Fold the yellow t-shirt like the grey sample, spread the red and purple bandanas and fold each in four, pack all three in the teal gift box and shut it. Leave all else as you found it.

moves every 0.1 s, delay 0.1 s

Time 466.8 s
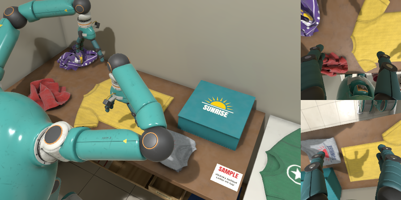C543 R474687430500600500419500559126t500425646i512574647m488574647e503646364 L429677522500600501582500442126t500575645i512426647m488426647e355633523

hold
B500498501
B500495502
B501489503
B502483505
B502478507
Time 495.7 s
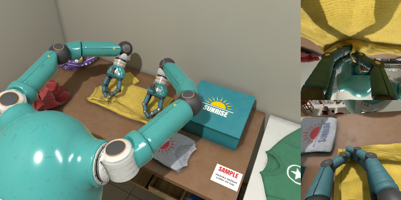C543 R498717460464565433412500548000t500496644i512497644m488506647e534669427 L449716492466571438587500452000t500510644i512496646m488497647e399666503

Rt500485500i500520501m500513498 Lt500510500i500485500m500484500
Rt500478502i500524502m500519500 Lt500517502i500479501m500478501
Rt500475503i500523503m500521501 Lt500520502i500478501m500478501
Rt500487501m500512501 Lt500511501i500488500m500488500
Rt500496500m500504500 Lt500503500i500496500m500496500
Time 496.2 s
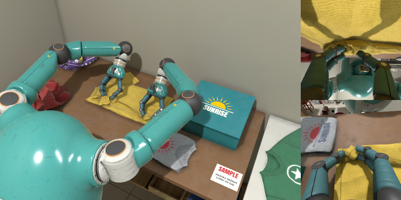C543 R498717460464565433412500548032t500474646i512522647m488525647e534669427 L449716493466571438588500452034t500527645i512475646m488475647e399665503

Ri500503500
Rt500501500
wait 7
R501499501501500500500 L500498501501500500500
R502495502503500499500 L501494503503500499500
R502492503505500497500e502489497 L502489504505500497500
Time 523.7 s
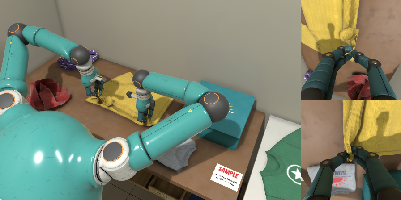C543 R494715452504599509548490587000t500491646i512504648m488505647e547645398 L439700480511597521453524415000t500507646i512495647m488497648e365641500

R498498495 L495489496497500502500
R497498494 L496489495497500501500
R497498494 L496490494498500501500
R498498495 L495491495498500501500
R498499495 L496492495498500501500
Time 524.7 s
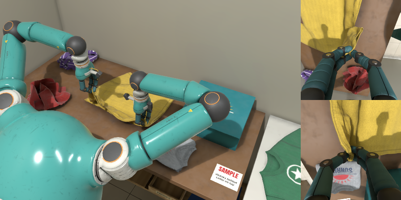C543 R492713447504600508548490587000t500491646i512504648m488505647e546643396 L435691475507599513452514413000t500507646i512495647m488497648e363637498

L500500500
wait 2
L500500499499500500500
R500500499 L498500496
R501500498 L496500494498500501500
R501500497 L495500491497500502500
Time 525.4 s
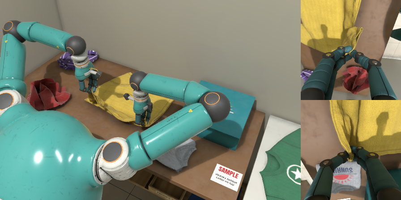C543 R492713447504600508548490587000t500491646i512504648m488505647e547643396 L435691474506599512452514413000t500507646i512495647m488497648e363637498

R501500497 L494500490497500502500
R501500497 L493500489496500502500
R501500497501500499500 L492499489496500502500
R501501497 L492500488496500502500e497497498
R501501496 L493500487495500502500
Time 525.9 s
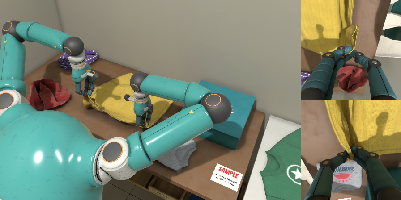C543 R493713446505599509548490587000t500491646i512504648m488505647e547643395 L431691468503600506452506413000t500507646i512495647m488497648e362637498

R501501496 L493500488495500503500
R501501497 L492501488496500503500
R500501497 L492503488496500502500
R500501496 L493504489496500502500
R500502496 L494505490497500502500
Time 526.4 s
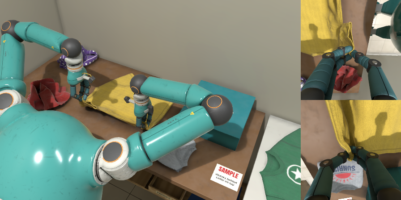C543 R493714444505599509548489587000t500491646i512504648m488505647e548643393 L427692461499600498452498413000t500507646i512495647m488497648e361636498

R501502497 L495505491497500501500
R501502498 L496506492497500501500
R500502498 L496506493497500502500
R500502498 L496506494
R500502498 L497505495498500501500
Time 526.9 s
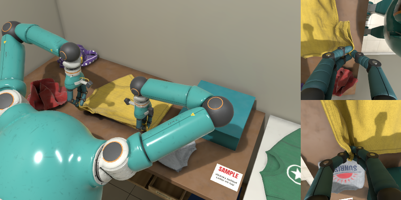C543 R493715442505599509548489587000t500491646i512504648m488505647e548643392 L424695456496600492452491413000t500507646i512495647m488497648e362638498

hold
hold
L500500500
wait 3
R500501500499500500500 L502499503e499497498
R500501500499500501500 L504498507
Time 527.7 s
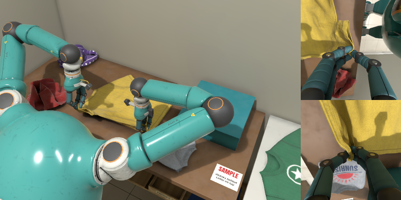C543 R493715442505599509548489587000t500491646i512504648m488505647e548644392 L423696455495599490452489413000t500507646i512495647m488497648e362638499

R500501500498500501500 L505497509
R500501500498500501500 L505498510499500501500
R500502500498500501500 L506498511
R500501500497500502500 L507499511
R500501499497499502500 L508499512
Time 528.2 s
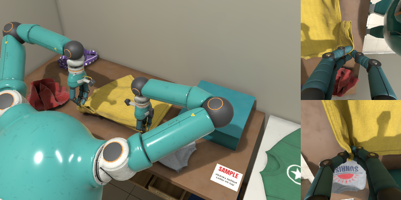C543 R493716441504600506548493587000t500491646i512504648m488505647e548644392 L426695460494599489452488413000t500507646i512495647m488497648e362639499

R500501500498499502500 L508499513499499500500
R500501501497500502500 L508499515
R500501501496500502500 L509500516499500501500
R500500501495500502500 L510501516498500501500e506503502
R501500501494500503500 L510501517498500501500e506503502
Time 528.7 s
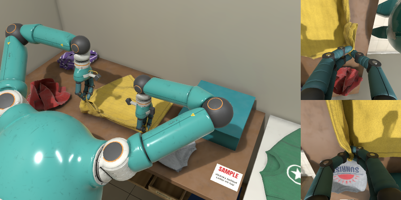C543 R493717441500600500548500588000t500491646i512503648m488505647e549645393 L430694467493599488453486413000t500507646i512495647m488497648e364641500

R501500502494500504500 L510503519497500502500e508503502
R501500503493500504500 L512505519497500502500e509505503
R502499504493500504500 L512506519497500502500
R502499504493500504500 L512507520497500502500
R502500504493500504500 L512508519497500501500
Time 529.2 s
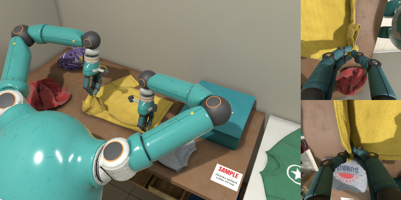C543 R494716442493599488547514587000t500491646i512503648m488505647e548647396 L436696477490598482453479414000t500507646i512495647m488497648e368644502

R502500504493500504500 L511509519497500501500
R502500504493500504500 L510509518497500502500
R503500504493500504500e497501508 L510510517496500502500
R503501504492500504500 L510512516496500502500
R502502504493500503500 L510514516496500502500
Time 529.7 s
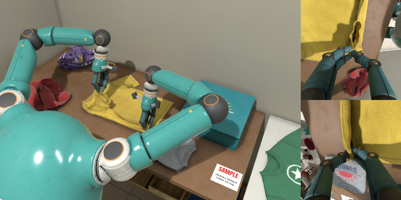C543 R495716444485596474545530584000t500491646i512503648m488505647e547649400 L442701487487596475454472416000t500507646i512495647m488497648e375649504

R502502504493500503500 L509515514496500502500
R502502504493500504500 L508515512496500502500
R501501503494500503500 L507513511496500502500e513508501
R501501503495500503500 L506512509497500502500e510506500
R501502503496500503500 L505512507498500501500e509505500
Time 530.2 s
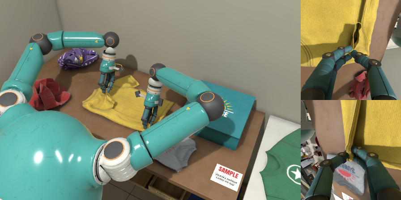C543 R496717446479590462543543579000t500491646i512503648m488505647e545651406 L446709495482593467456463418000t500507646i512495647m488497648e382655505

R502502502496500502500 L504512506498500501500
R501500502497500501500 L503509506499500501500
R501501501497500501500 L503510505499500501500
R501501501497500502500 L503508504
R501501501497500502500 L502507503499500500500
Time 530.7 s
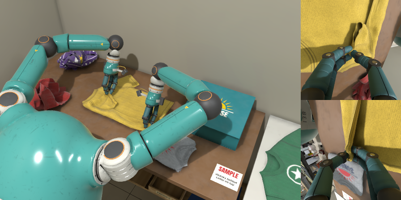C543 R496718447476586456541550576000t500491646i512503648m488505647e545653409 L448715498480591464457459420000t500507646i512495647m488497648e386658505

R500501501 L501504501
hold
L500500500
hold
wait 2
R500499500502500499500 L500500500501500500500
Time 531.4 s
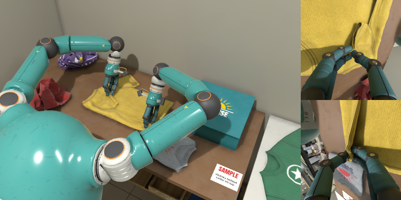C543 R496718447474585453540553574000t500491646i512503648m488505647e544654410 L449717499480591463457458420000t500507646i512495647m488497648e387660505

R500499500504500498500t500514493i500489494m500491495 L500500501502500499500t500486492i500510494m500511493
R500499500505500497500t500501497i500503497m500503498 L501500501503500498500t500500497i500497498m500497497
R501500501505500497500t500488499i500516499m500515500 L501500501503501498500t500513499i500485499m500484499
R502500502506500497500t500484500i500519499m500517500 L501501501503501499500t500517500i500483500m500481499
R501500502506500497500t500485501i500517501m500515501 L501501502503500499500t500516501i500484501m500483501
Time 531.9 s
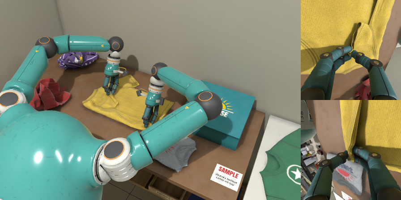C543 R497718448478589459542546578002t500489644i512507646m488509646e545653408 L449717499482593467455462419001t500510644i512491646m488493646e386659505

R501499502506500497500t500493500i500508500m500507500 L501501502503500498500t500507500i500492500m500492500
R501499503506501497500t500499500 L501500503504500498500t500502500i500498500
R502500503506501496500 L502500503504500498500
R502500503505500496500 L503501503504500498500
R502500504505500497500 L503501503504500498500
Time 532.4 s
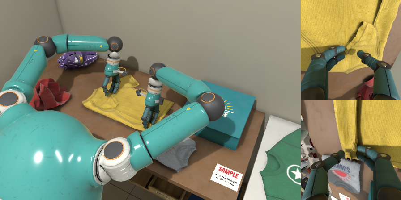C543 R497718449484594470545534582029t500476645i512523646m488522646e546651405 L450717501485595473454469417030t500524645i512477646m488477646e385658505

R503501505506500497500 L502501504504500497500
R504501506506500497500 L503501505504500497500
R504500507505500497500 L504501506505500498500
R504500508505500497500e499494498 L504501507505500498500
R504501508506500497500 L505500507505500497500
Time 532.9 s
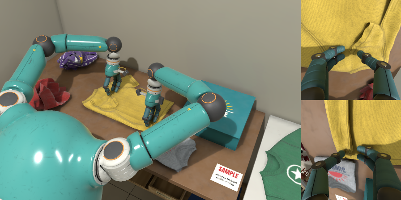C543 R499718452489597480547523585029t500477645i512523646m488522646e546650403 L452718504489598481453478415030t500524645i512478646m488477646e384657505

R505500509506500497500 L505500507504500497500
R506499510504500498500 L505499508504501498500
R507497512503500498500 L506497509503502498500
R508494512503500498500 L507493510502503498500
R510490513503500499500 L508491511502503498500
